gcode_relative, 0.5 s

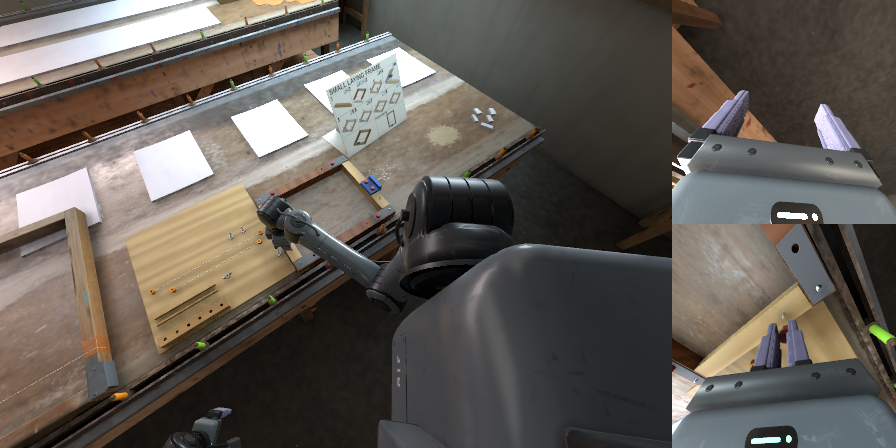R 379 -411 868, 0 0 -100, -23 97 0, 14. L 463 128 783, 0 0 -100, 0 100 0, 94. Base. Head -83 60. Camera 168 -66 1654, 6 -49 -87, -99 -12 0

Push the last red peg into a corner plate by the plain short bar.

T1 G91 G1 X-39.5 Y4.2 Z19.4 A-0.1 B-0.1 C-6.5 S7.0
M100 (base) -0.3 -0.2 0.0
